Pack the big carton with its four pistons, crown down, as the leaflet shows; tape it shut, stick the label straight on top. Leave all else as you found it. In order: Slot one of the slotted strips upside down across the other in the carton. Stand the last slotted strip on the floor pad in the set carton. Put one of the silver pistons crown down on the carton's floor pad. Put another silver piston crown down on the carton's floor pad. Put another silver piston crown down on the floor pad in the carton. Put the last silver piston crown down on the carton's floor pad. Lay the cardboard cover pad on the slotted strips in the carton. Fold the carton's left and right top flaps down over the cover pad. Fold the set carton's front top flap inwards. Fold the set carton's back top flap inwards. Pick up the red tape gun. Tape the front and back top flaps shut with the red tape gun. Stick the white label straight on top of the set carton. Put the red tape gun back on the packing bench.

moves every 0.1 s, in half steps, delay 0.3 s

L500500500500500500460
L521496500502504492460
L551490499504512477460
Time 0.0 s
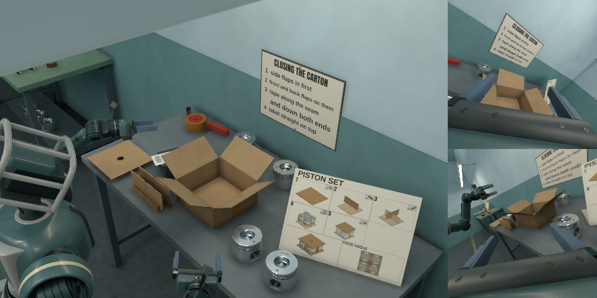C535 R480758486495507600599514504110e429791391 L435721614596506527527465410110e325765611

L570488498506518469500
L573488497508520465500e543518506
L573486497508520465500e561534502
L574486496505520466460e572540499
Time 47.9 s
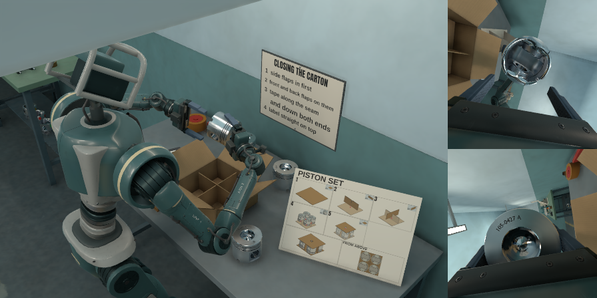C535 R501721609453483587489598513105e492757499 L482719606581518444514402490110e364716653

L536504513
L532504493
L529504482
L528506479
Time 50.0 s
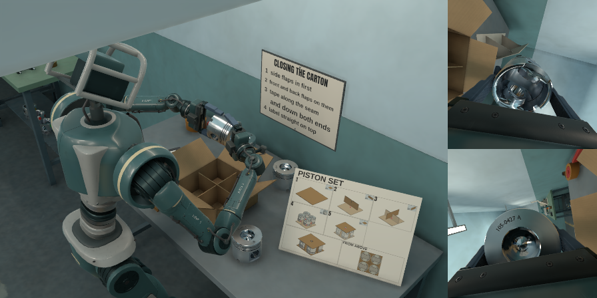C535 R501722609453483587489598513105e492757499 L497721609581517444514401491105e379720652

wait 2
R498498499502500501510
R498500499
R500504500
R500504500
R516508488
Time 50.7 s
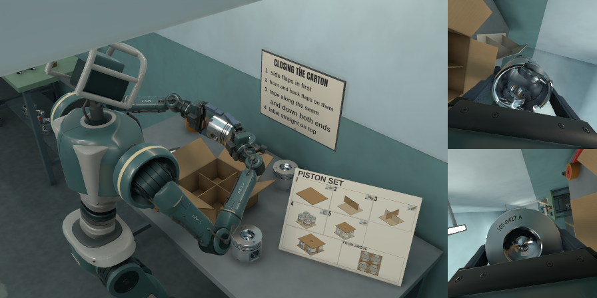C535 R501721609453483587489598513110e492757499 L497722609581517444514401490105e379720652

R545512468
R566512452498498495500 L504494497504500505500
R562504447496496486500 L510500494514500517500
R549494445496494479500 L513508493519500527500
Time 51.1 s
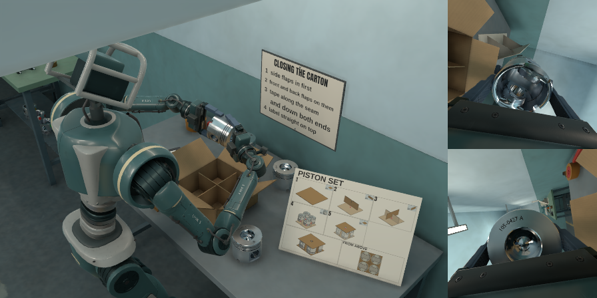C535 R503722607453482587488598514110e492757499 L497722608581518444515402490105e379720652

R535488442493490471500 L512516495523500533500
R525492439493486464500e539466471 L510522499525500537500
R515516437491486463500 L517500494521498528500
R511528435493488464500 L515512490518498529500
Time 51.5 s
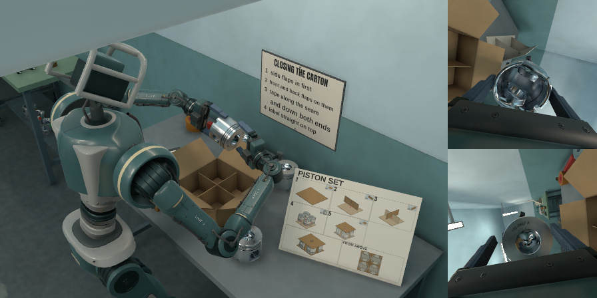C535 R515723596449489585498599512110e498754493 L499724607576535446529406480105e384712655

R507534435493486464500 L517514491517496528500
R506538437492486461500 L518520492517496528500
R506542437492486461500 L517520494518496529500
R505544438493486464500 L516520493517494528500
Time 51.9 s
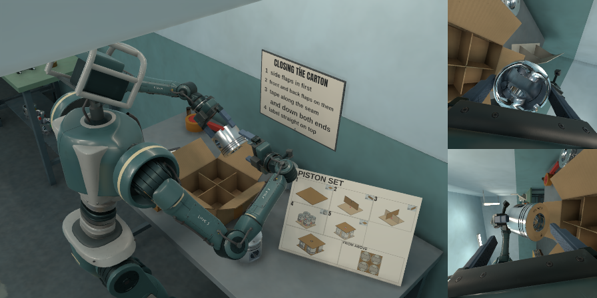C535 R518726583441509580524597507110e504747485 L503728606564563456552422464105e395697655

R505546438493486464500 L514522492515488527500
R504548440493488464500 L513528493515484527500
R505546443493488464500 L515528494512482527500
R505548443493486464500 L515528494512480527500
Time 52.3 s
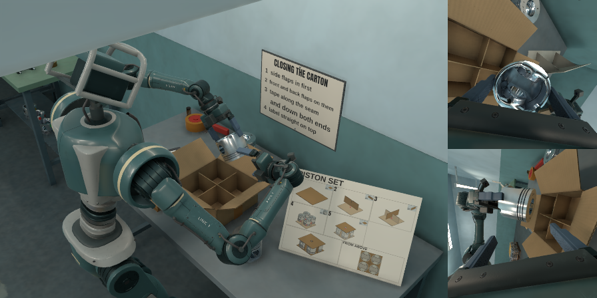C535 R520735569439530573550587506110e506743476 L507734604549582470570442458105e409690651

R505550443493486464500e490490460 L512528495512480527500
R505550443493488464500 L509526496510480526500
R506550444493488464500 L507524495508480523500
R505552446493486464500 L505522496505478519500
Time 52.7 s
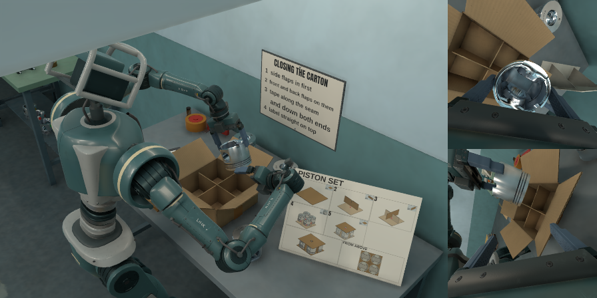C535 R521746557443550565571570507110e506739466 L510742603533593486586464464105e422685643

R505552446493486464500 L502524497502478517500
R504552447493488464500 L502522497502478517500
R506552448493488464500 L502522497502476517500
R506552448493488464500 L502520497502476517500
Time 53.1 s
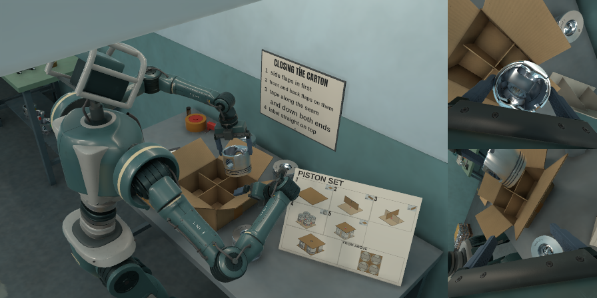C535 R522757545454568557586549511110e503737456 L511749602517598495596482477105e432685634

R505554450493488464500 L502522497502478517500
R504552456494488467500 L502516497502482513500
R504546464493488471500 L501504498
R505540471494490474500
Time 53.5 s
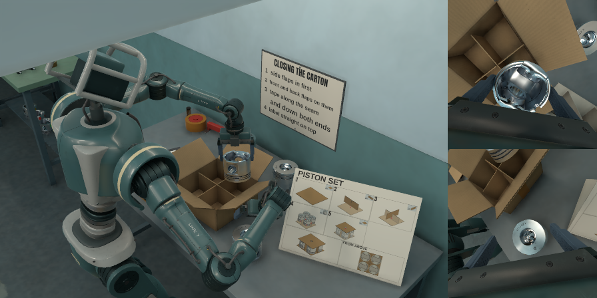C535 R523769534470581550595525517110e498732446 L512755602504600499600496494105e438688627

R504540477496492475500e478500483
R503530483496494482500
R500514491
hold
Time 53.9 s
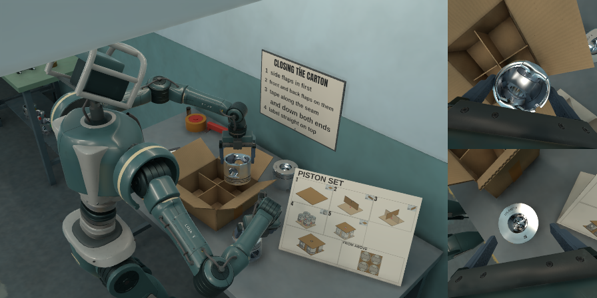C535 R525780526486589544597503525110e492729438 L512757602500600500600500500105e441690623

hold
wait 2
L497506501515500502500
L497520501529500502500
L499526497524500502500
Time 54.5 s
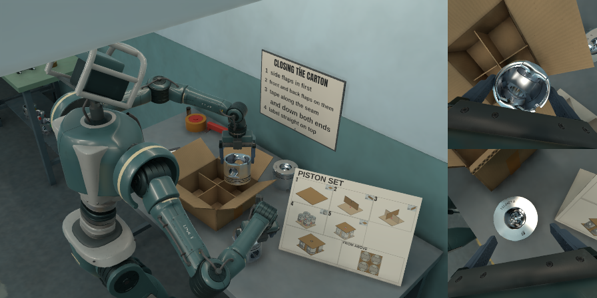C535 R525782525488590542597500526110e491729438 L512757602500600500600500500105e441690623

R497502501 L501524498
R485510506501500498500 L502522501502500501500
R475520511 L503524502
R477530517 L503532499
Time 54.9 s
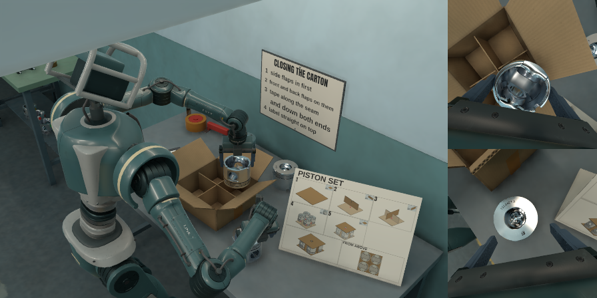C535 R525782525488590542597500526110e491729438 L512761602499599514600501500105e444690619

R486536524 L499544497
R492534527 L497554498
R493530524 L498558499
R493528521 L498554499
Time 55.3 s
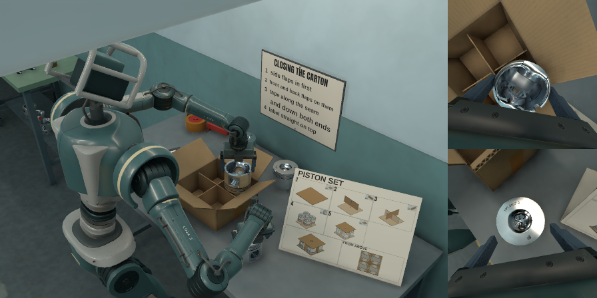C535 R521786527489590543597500526110e489732439 L513769602499599515600501500105e445694617

R493528521 L498544499
R494526519 L498530499
R492524518 L499518497
R495516513
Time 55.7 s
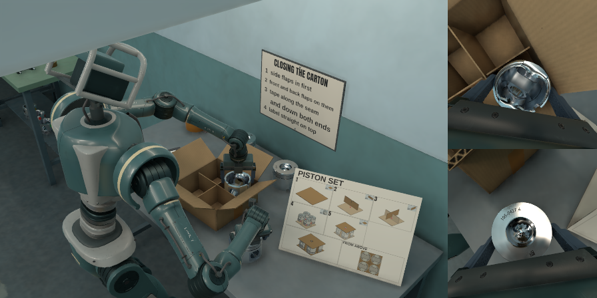C535 R520793533489590543597500526110e489738443 L513782602499599515600501500105e446702614

hold
hold
R501498498500500500484 L498496499500500500510
hold
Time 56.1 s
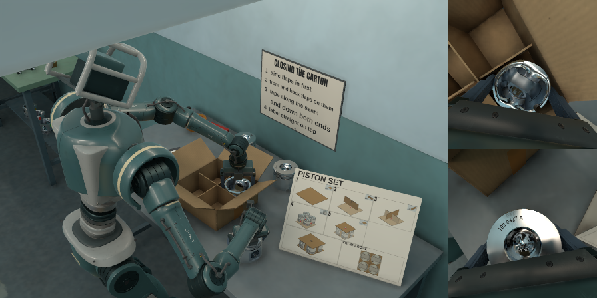C535 R518798537489590543597500526110e489742447 L513787602499599515600501500105e446706612

hold
L499502502499500502500
hold
L498500499
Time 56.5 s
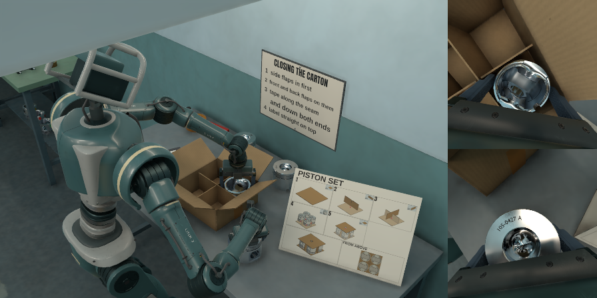C535 R519798537489590543597500526105e489742447 L513787602500599515600500500110e446705613

hold
hold
hold
R505476487 L500464500
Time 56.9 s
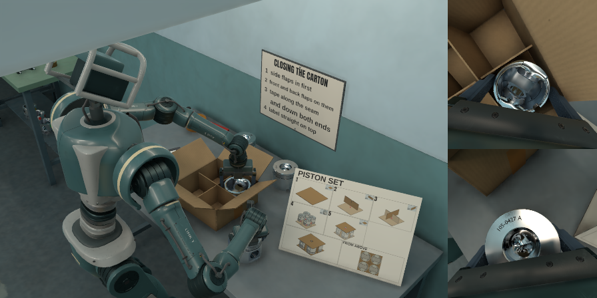C535 R519798537489590543597500526105e489742447 L512787602499599515600501500110e446705613

R512452470501502503500e507468472 L499428502497502496500
R524426454504504509500e510452462 L496418503494506485500
R526414446504506518500 L492432502492510477500e465442565
R526406457506510526500 L489442503488512473500
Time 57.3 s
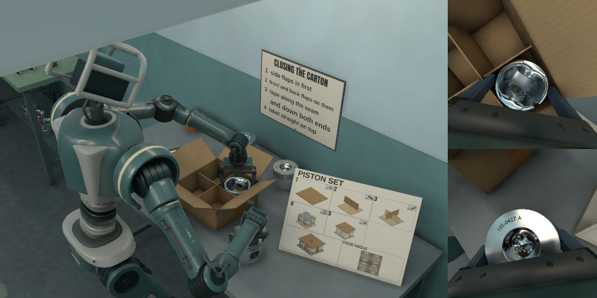C535 R519796535488590542597500526105e489741446 L513782602499599515600501500110e446704614

R519404479506512533500 L485446503485514469500
R511406501507512536500 L479448504485516466500
R504406521507512536500 L476452505486516467500
R497410537507512536500 L474452506486514467500
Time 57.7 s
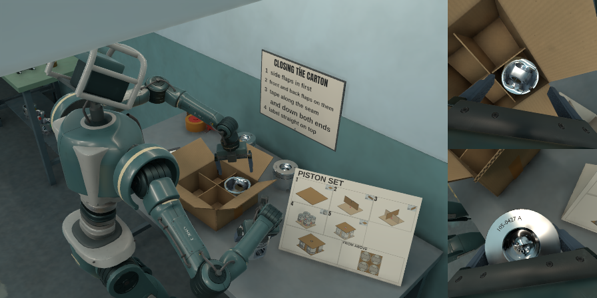C535 R524779525477585547597515520105e491731439 L511768602517598507598483493110e438692627

R493416549505512535500 L472452505486514467500
R489422556508514534500 L469452506486516467500
R485424563508514534500 L469452506486516467500
R483430566507512536500e521526553 L469452506486516467500
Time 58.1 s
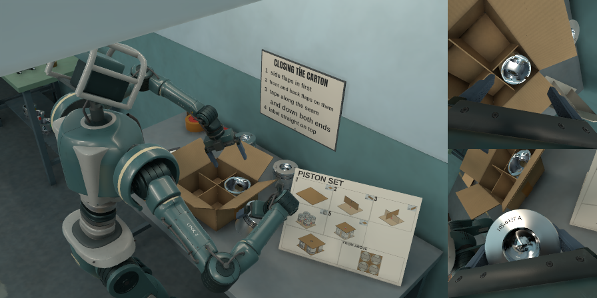C535 R524760530459574554591540514105e498728442 L506757604542591494589458485110e423686642

R483434571507512536500 L468454507486516467500
R482438573507514536500 L468454507486514467500
R480440576507514536500 L467452506486514467500
R480442576509514537500 L465452505486516467500
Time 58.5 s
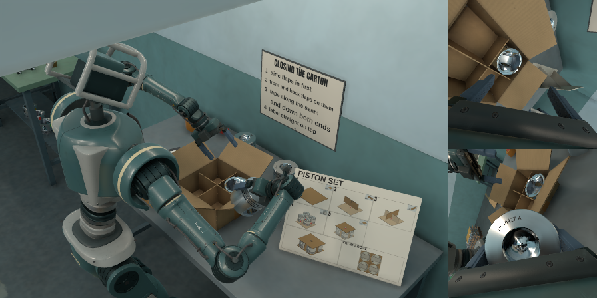C535 R521745544447558561578562508105e504731452 L499746605561577479574436481110e405687652

R481444579509514537500 L463450504485516466500
R478448580507512536500 L463450504485516466500
R478452580508512534500 L463452504486516467500
R477454581510514535500 L469452503486514467500
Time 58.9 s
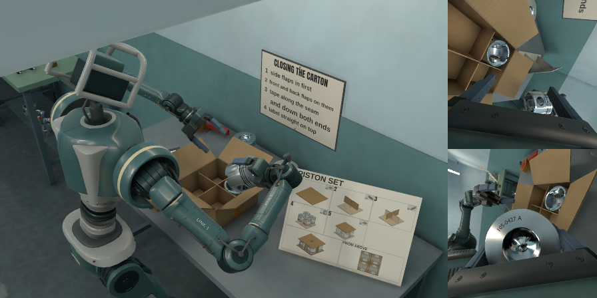C535 R517734560440539570559581505105e507736463 L492736606574557465554418481110e387690657

R476456583509514537500 L474454497488514468500
R475462582507514536500 L478456494489514471500
R475468582507514536500 L481460494490512474500
R472474583509514537500e473536560 L489474496492508482500
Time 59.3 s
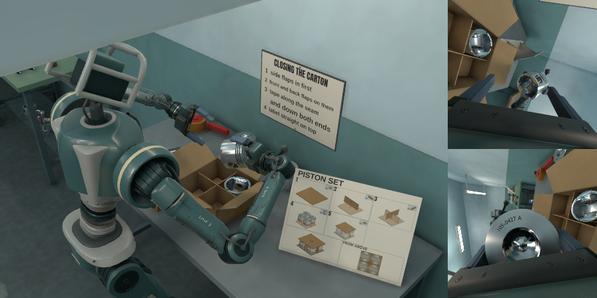C535 R512724578439519577536593506105e508742475 L485726607581533451531406486110e371698657

R471480580509512537500 L495490497498504492500
R473492568507512532500
R478504552506510526500
R477512540506508522500
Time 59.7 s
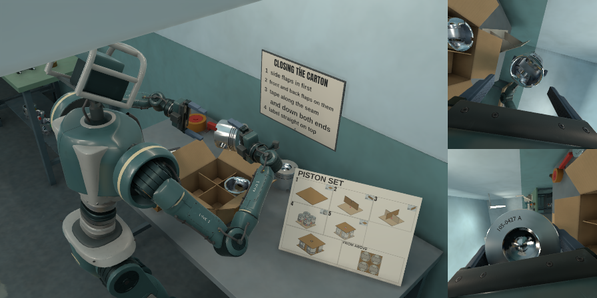C535 R507718596444498583510599509105e504748488 L482719607581518444515402491110e364710654

R479514534504508518500
R486508520503506511500
hold
R501496498
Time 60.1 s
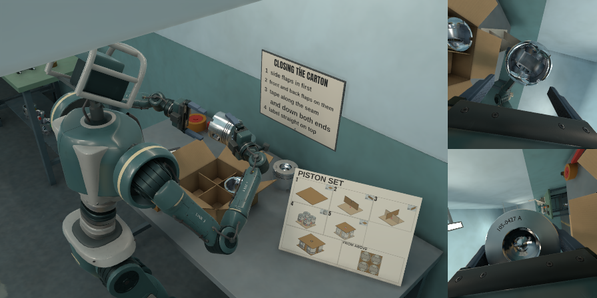C535 R502720607451485586492599513105e497754496 L482719606581518444514402490110e364710654

hold
hold
L517500519
L533502535
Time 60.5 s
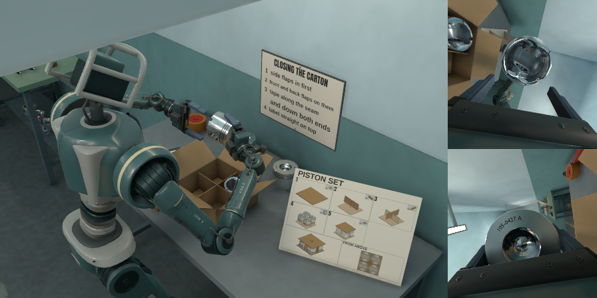C535 R501721609453483587489598514105e495756497 L482719606581518444514402490110e364710654

L539504533
L535504520
L531504502
L527504488
